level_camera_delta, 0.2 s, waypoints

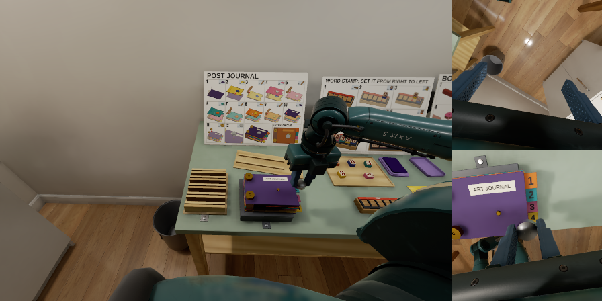R 204 408 329, 0 100 1, 100 0 10, 29. L -414 126 64, 0 100 0, -93 0 -37, 110. Base. Head -22 42. Camera 541, 0 67 74, 100 0 0

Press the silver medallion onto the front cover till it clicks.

R461515485499500500471 L500500500 B500500500 E501500
